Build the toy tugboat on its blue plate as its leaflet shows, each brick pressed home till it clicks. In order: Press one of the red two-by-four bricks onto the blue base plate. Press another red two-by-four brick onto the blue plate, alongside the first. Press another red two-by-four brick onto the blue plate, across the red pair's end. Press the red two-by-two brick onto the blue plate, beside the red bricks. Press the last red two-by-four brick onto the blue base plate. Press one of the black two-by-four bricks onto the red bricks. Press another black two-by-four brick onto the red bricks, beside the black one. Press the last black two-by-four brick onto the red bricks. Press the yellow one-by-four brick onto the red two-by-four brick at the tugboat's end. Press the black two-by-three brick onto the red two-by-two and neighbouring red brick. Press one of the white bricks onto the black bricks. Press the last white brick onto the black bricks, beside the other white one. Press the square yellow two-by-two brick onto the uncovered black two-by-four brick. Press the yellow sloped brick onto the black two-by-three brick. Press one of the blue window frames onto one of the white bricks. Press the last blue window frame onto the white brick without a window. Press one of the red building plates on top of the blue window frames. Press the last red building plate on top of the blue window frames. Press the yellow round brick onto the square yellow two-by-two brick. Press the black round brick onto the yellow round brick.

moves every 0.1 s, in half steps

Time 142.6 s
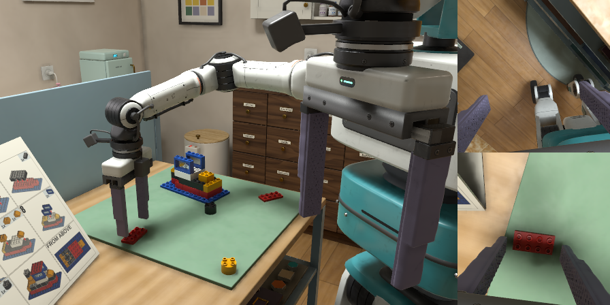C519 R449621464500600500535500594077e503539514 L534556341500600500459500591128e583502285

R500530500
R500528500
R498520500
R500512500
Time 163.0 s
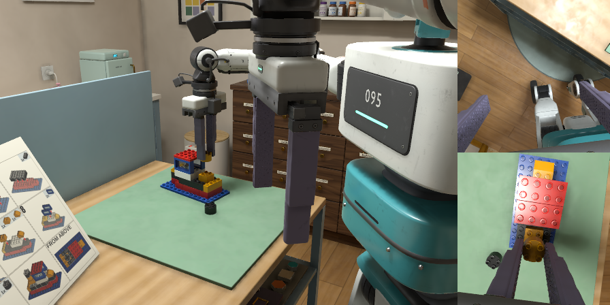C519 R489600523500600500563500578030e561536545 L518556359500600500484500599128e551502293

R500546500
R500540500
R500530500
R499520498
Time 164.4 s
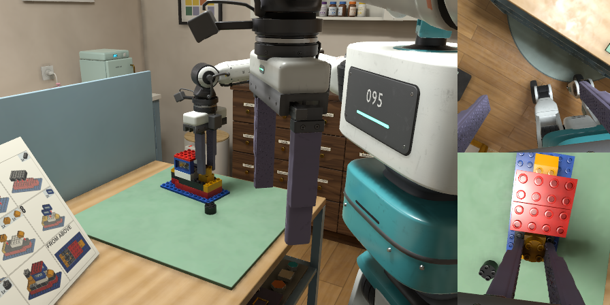C519 R489609522500600500563500578030e561536545 L518556359500600500484500599128e551502293

R500502500
hold
hold
R500496500
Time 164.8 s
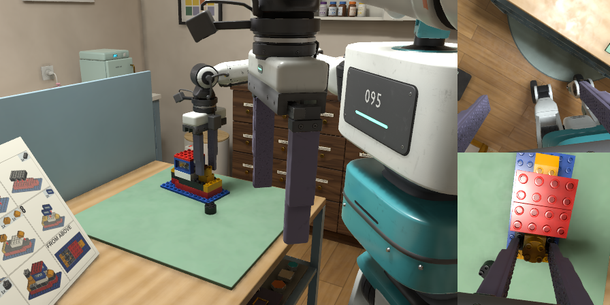C519 R489610522501600500563500578042e560536545 L518556359500600500484500599128e551502293

R500476500
R499458498500504500500
R501462487500516500500
R504474473500528500503
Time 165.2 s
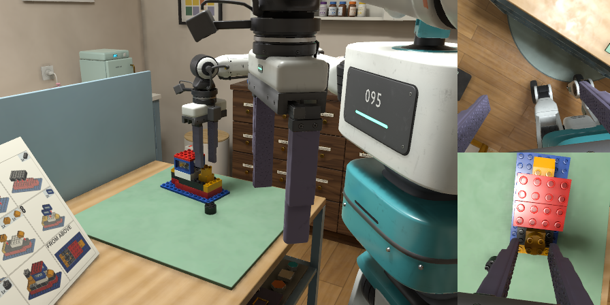C519 R489603521500600500567500574042e560536545 L518556359500600500484500599128e551502293

R507492452500534500500
R508510437500536500500
R511526427500534500500
R509536424500534500500
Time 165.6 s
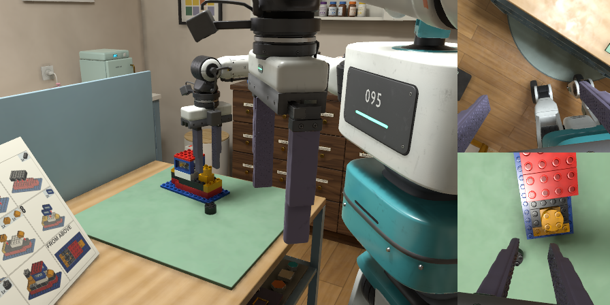C519 R491604509500600500584500555042e557537544 L518556359500600500484500599128e551502293

R510544430500534500500
R508548441498534501500
R506546461498530501500
R504536481498522501500
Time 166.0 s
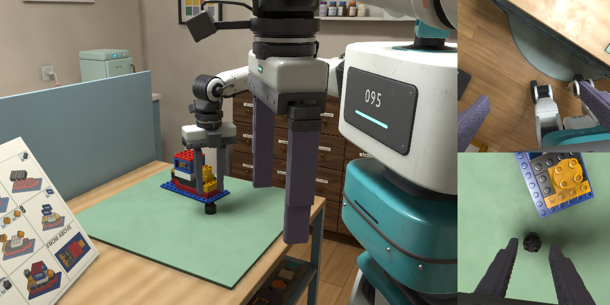C519 R493614496500600500595500533045e551539543 L518556359500600500484500599128e551502293

R502520493500512500500
hold
hold
R500500500
R500502500
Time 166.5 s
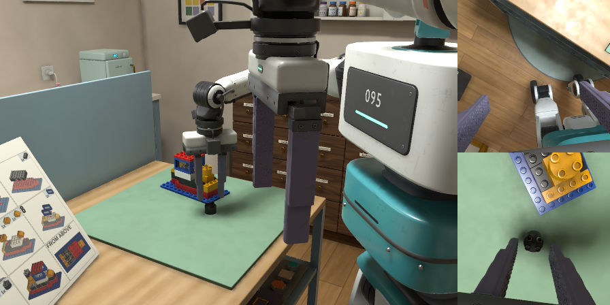C519 R493617495500600500596500527045e551539542 L518556359500600500484500599128e551502293

R500514500
R500528500500502500500
R498534501
R500534500
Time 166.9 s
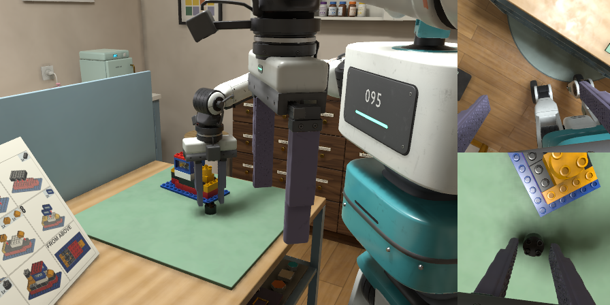C519 R493622495500600500596500527045e550540542 L518556359500600500484500599128e551502293

R500524500
R500514500
hold
hold
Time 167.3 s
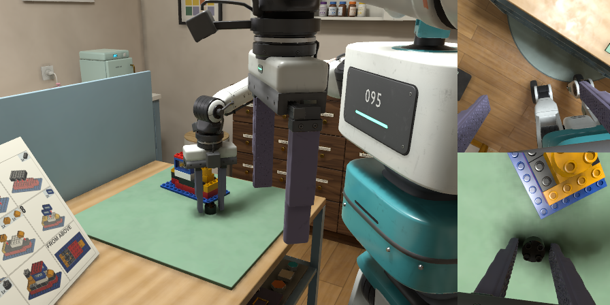C519 R493626495500600500596500527045e549541542 L518556359500600500484500599128e551502293

R500498500500500500460
R500500500500500500460
R500500500500500500460
hold
R500500500500500500469
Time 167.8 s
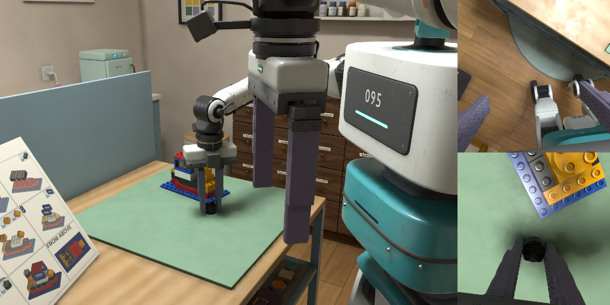C519 R493626495500600500596500527030e549541542 L518556359500600500484500599128e551502293

hold
R500496500
R500474504500492500500
R498450511500484500500
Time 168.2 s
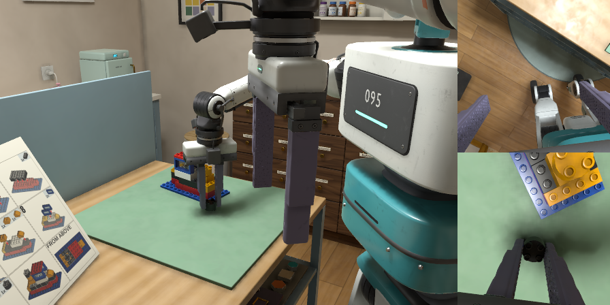C519 R493622496500600500595500531030e550540542 L518556359500600500484500599128e551502293

R496430527499476498500
R494418545499468498500
R493418565500464500500
R491428576500464500500
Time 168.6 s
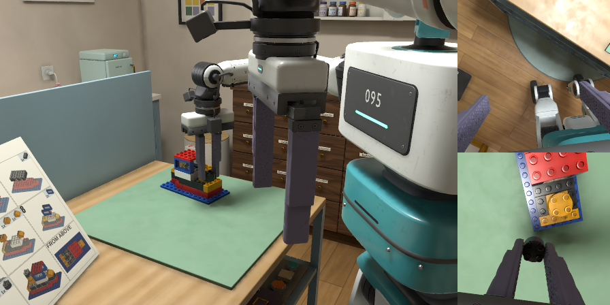C519 R491605507500600500585500552030e556537544 L518556359500600500484500599128e551502293

R489440577500464500500
R489454573500464500500
R492472557502462499500
R495486538502466499500
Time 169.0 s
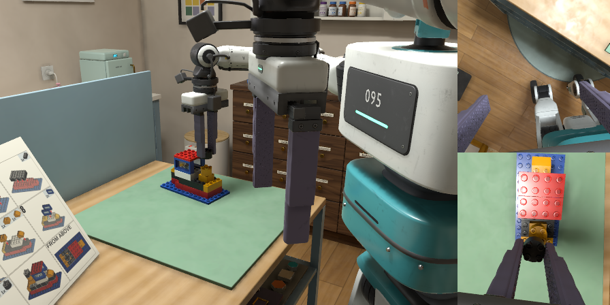C519 R490596521500600499568500574030e560536545 L518556359500600500484500599128e551502293

R497494520503478501500
hold
hold
R499502498
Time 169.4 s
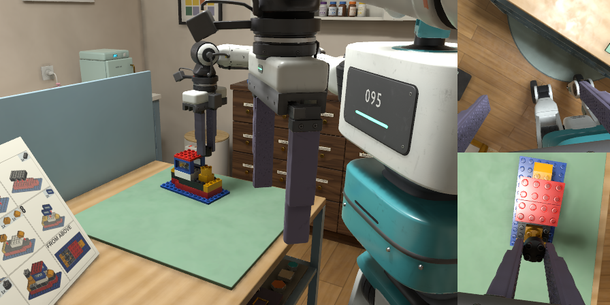C519 R489595523500600500563500578030e561535545 L518556359500600500484500599128e551502293

hold
hold
R500516500
R500532500
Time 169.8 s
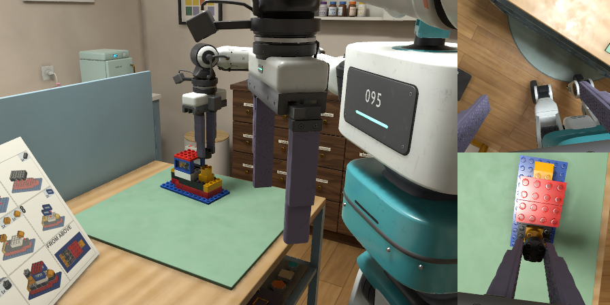C519 R489598522500600500563500578030e561535545 L518556359500600500484500599128e551502293

R500536500
R499532498
R500522500
R500514500
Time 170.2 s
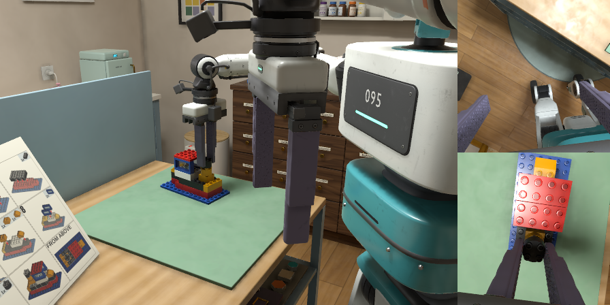C519 R489604522500600500563500578030e561536545 L518556359500600500484500599128e551502293

R500512500
R500514500
R500518500
R500520500
